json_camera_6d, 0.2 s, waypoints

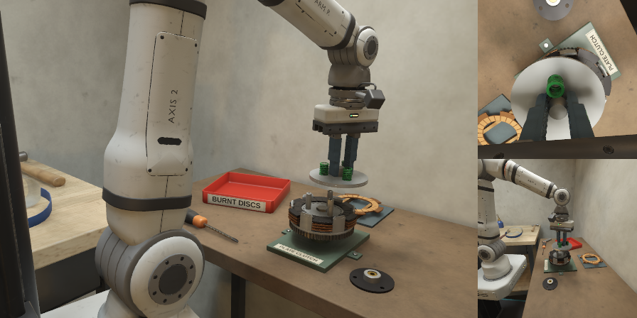R 194 19 773, -2 96 27, -95 7 -32, 20. Camera 384, 2 -96 -26
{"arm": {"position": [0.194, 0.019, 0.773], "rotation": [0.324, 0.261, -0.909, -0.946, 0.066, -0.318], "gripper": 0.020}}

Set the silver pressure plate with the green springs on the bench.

{"arm": {"position": [0.243, 0.023, 0.760], "rotation": [0.323, 0.259, -0.910, -0.946, 0.066, -0.317], "gripper": 0.000}}
